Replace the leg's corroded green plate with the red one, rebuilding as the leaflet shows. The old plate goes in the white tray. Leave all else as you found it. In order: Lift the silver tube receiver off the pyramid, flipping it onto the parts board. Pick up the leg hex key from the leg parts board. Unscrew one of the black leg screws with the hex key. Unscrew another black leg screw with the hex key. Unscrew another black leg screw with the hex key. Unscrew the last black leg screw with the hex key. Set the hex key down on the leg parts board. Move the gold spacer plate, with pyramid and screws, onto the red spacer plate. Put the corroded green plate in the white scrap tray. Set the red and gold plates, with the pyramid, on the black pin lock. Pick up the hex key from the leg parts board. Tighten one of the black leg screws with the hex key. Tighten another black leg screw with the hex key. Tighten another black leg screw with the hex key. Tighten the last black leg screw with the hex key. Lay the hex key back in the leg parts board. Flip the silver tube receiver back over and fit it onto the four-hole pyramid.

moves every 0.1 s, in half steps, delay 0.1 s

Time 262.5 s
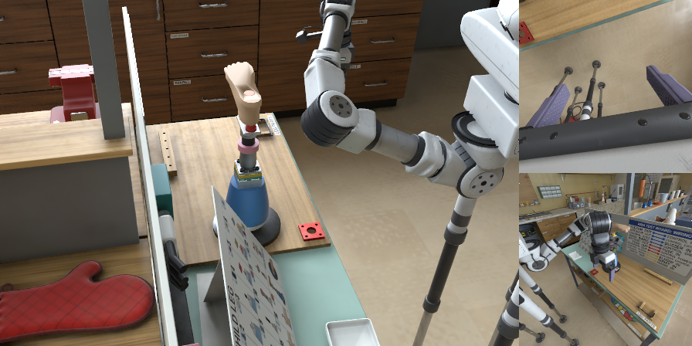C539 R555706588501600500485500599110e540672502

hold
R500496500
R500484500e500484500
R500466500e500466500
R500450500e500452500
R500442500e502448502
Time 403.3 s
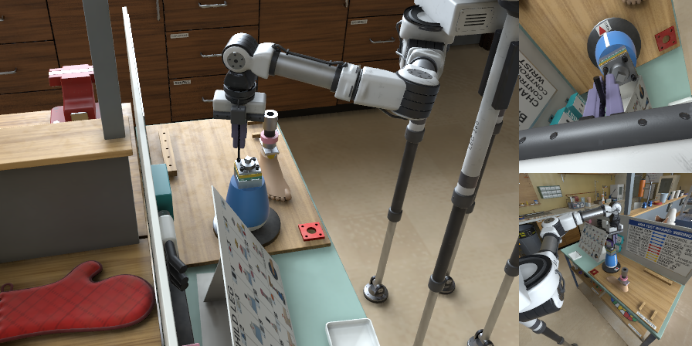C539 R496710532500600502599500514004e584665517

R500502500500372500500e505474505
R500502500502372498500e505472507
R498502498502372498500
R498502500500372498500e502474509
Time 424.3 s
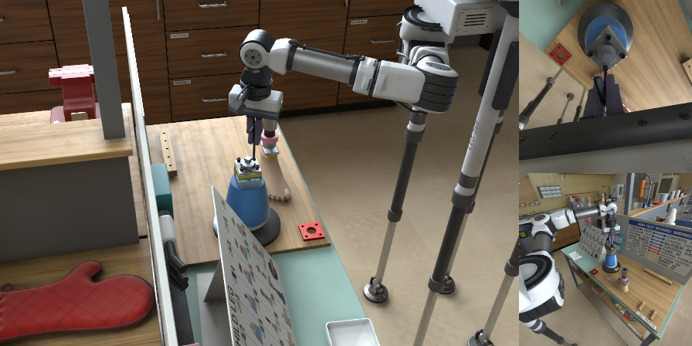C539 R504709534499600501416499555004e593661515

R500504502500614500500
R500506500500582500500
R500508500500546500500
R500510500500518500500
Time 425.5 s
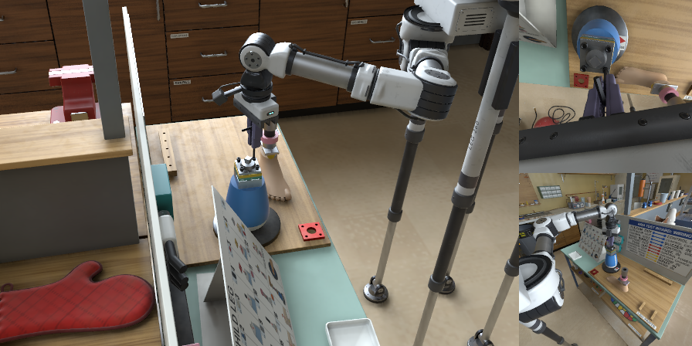C539 R504711534499600501423499563004e593663515

R500502500502372498500
R500502500500372498500e506466510
R500502500500374498500
R500502500500374498500e501488504
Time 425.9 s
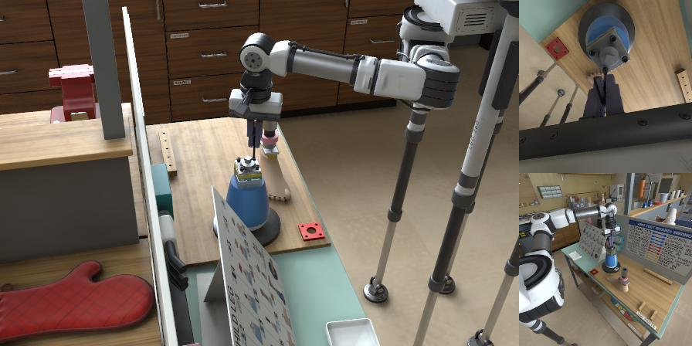C539 R504711534500600502400500492004e593657517

R500502500500374500500
R500500500500382500500
R500492500500424500500
R500484500500476500500
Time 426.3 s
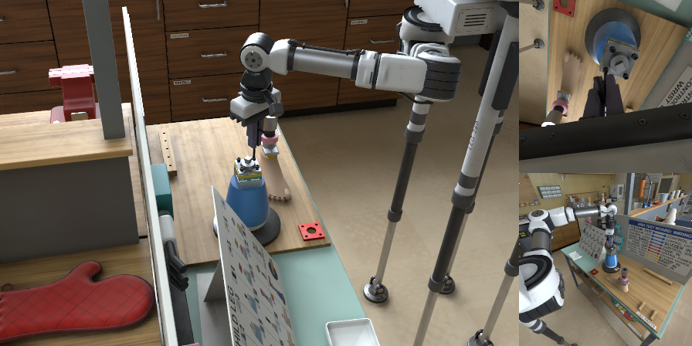C539 R505711534500600501438501421004e594655517

R500484500500542500500
R500494500500592500500e500522492
R498500500500620502500
R498502500500626502500e496530491
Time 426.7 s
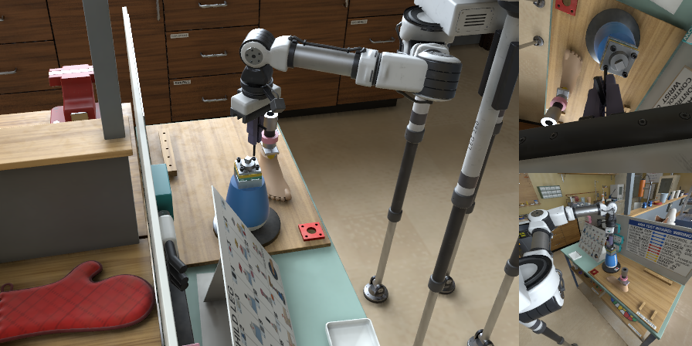C539 R504709534499600501410500457004e593658516

R500500500500626500500e495520495
R500500500498626500500e497512497
R500500500498626502500
R500500502498626502500e495524495
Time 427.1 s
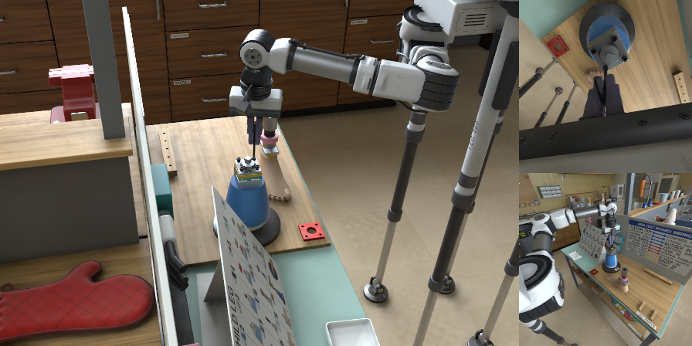C539 R504709534500600502405499531004e593662515

R500500500500626500500
R500500500500626500500e493522496
R498502500500626502500
R500500500498626502500e495520497
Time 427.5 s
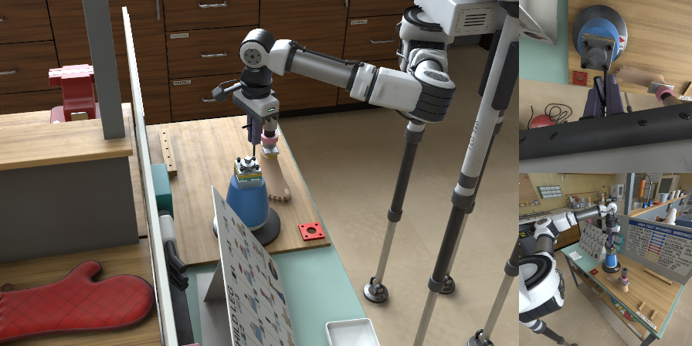C539 R504709534500600502473498596004e591667514

R500500502498626502500e498514498
R500500500498626502500e498504500
R500500500500626500500e500502500
R500500500500626500500e503484503
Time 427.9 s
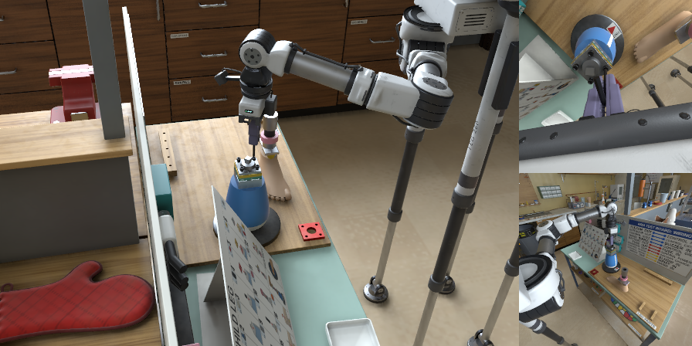C539 R504709534499600501556499583004e591669514

R500500502500626502500e506488501
R500498500498626502500
R500500500500628502500e500508498
R500500500500628502500e502494500
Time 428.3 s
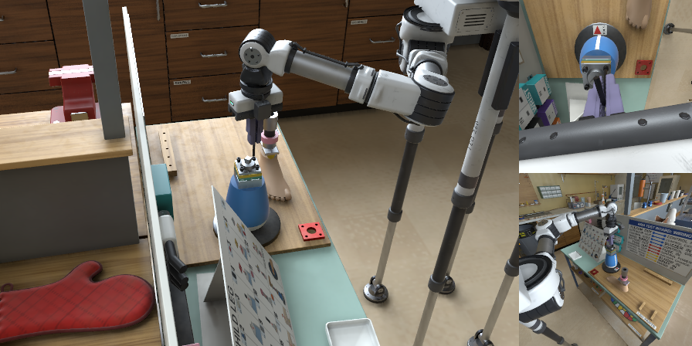C539 R504709534500600501599500510004e591669514

R502500500500626502500e502494500
R502500500498626502500
R500502498498626502500e500498500
R500504500500620500500e506488501
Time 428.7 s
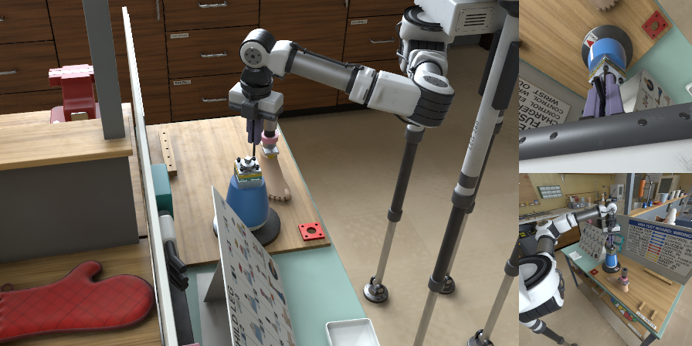C539 R504709534499600501572502430004e591669514

R500504500500586500500
R500506500500546500500
R500510500500518500500
R500512500
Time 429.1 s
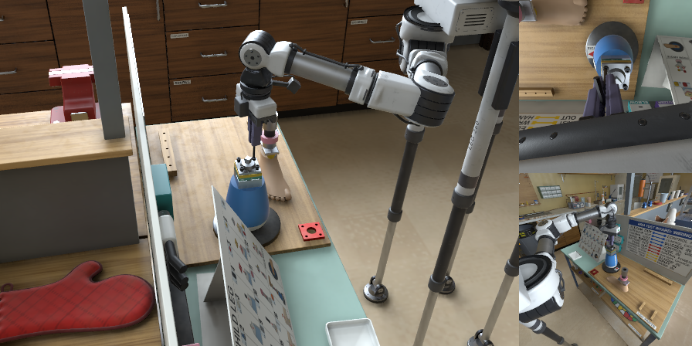C539 R504710534500600502538502407004e591669514

hold
R500504500
hold
hold
R500504500500450500500e504490501
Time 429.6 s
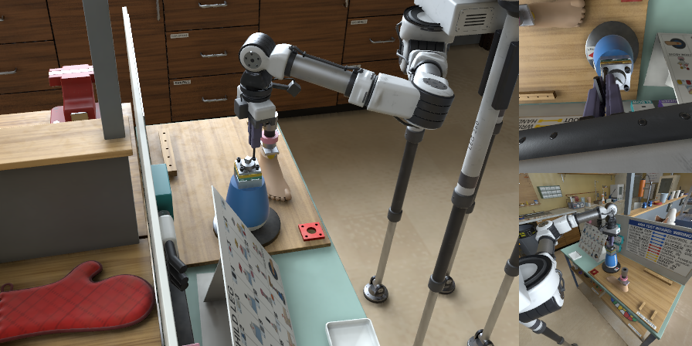C539 R504711534500600501537502407004e591669514

R500504500500402500500e505478503
R500504500500374500500
R498504500502372498500e505474505
R498502500502370498500
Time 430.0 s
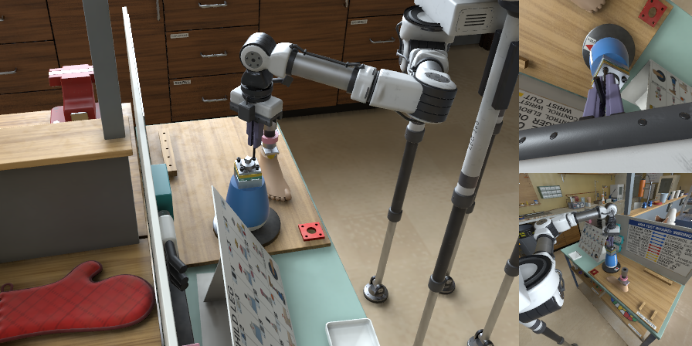C539 R504711534499600501590501457004e592665514

R498502500502370498500e505470507
R500502500500370498500
R500502500500372498500e504468509
R500502500500372498500
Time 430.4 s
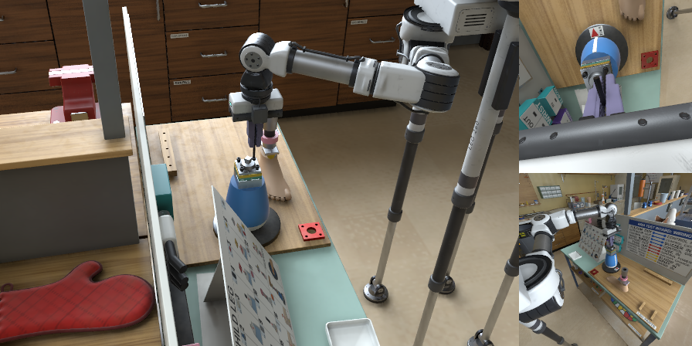C539 R504711534499600502585500552004e593659516

R498502500500372498500
R498502500500372498500e500494502
R500502500500372498500
R500502500500372500500e502502498
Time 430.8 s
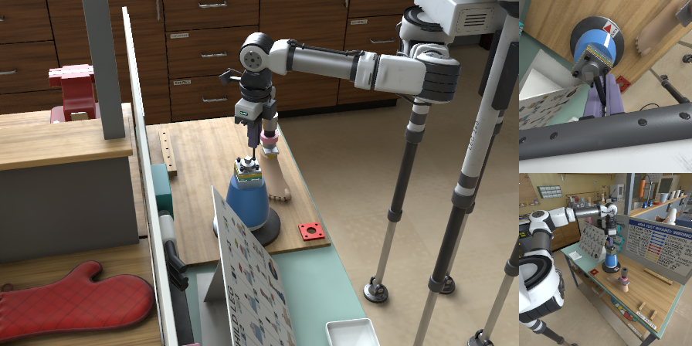C539 R504711534500600501524499597004e593656517

R500502498502372500500
R500502498502372500500
R500502498502372498500e498502500
R500502500500372498500
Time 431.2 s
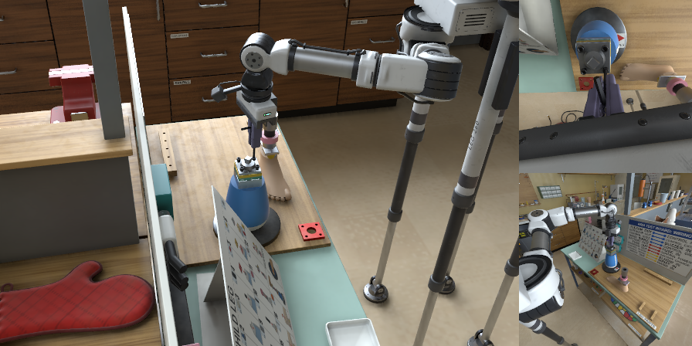C539 R504711534499600501432498573004e594656517

R500502500502372498500e498508498
R500502500502372498500
R500502500502374498500
R500502500500374498500e498506498
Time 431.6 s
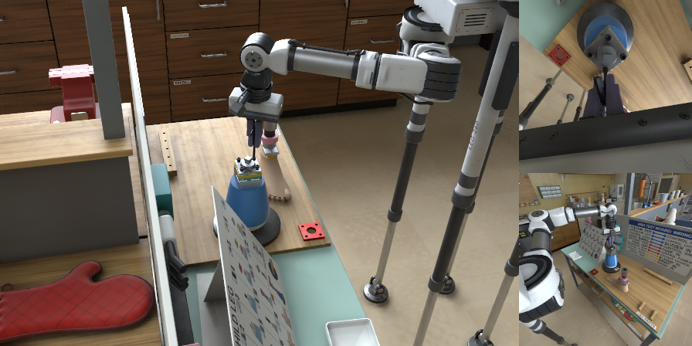C539 R504711534499600502400499506004e594655517

R500502500500372498500
R500502500502372500500
R500500500502380500500e504474509
R500492500500422500500
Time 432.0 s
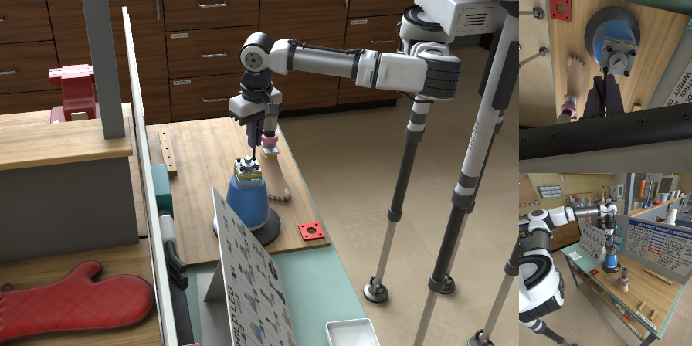C539 R505711534499600502437501422004e594654517

R500484500500474500500
R500486500500542500500
R500494500500592500500e495522493
R498500500498620500500
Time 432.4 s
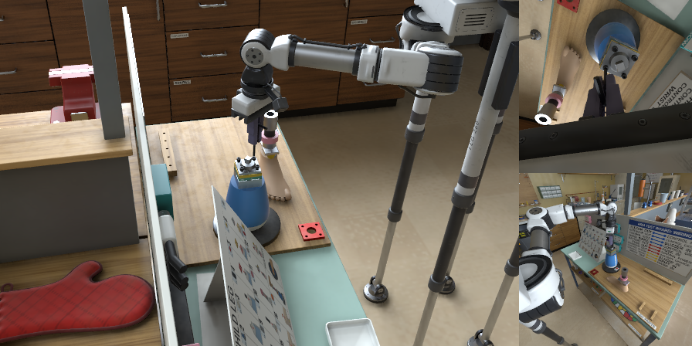C539 R505709534500600502414501448004e594654517

R498500500498626502500e496528491
R500500500500626502500
R500500500500626500500e497522493
R500500500498626500500e497512497
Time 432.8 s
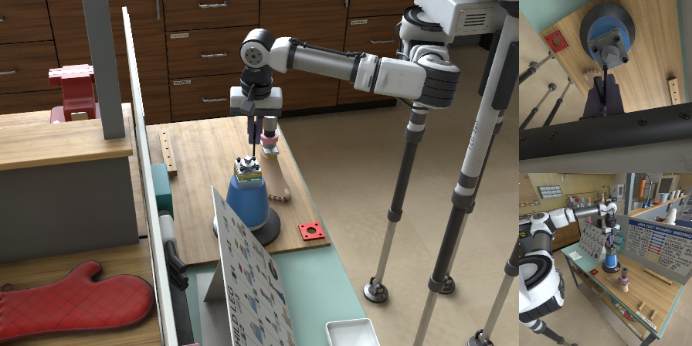C539 R504708534500600502405499532004e593660515

R498500502498626502500
R500500502500626502500e495524495
R500500500500626500500
R500500500498626500500e497522495
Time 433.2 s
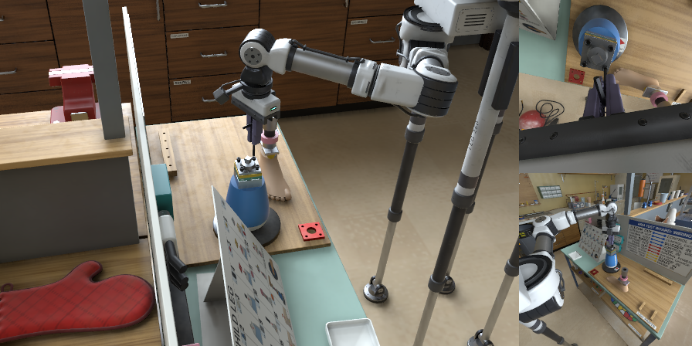C539 R504708534500600502464498593004e592664515

R500500500498626502500
R500500500500626502500e497524495
R500500500500626502500e498512498
R500500500498626500500e502488502
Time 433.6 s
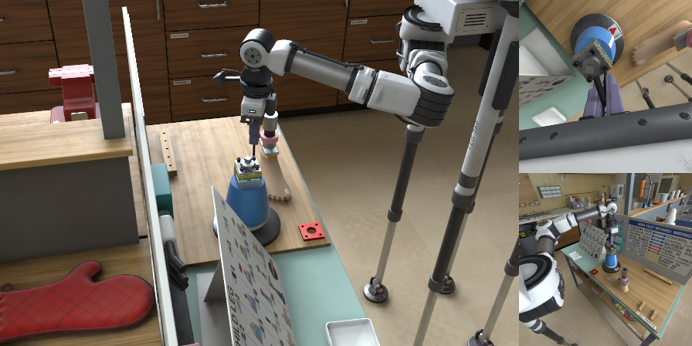C539 R504708534499600502538499593004e591669514

R500500500498626502500e504492501
R500500500500626502500
R500500500500626502500e502504498
R500500500498628500500e502488502
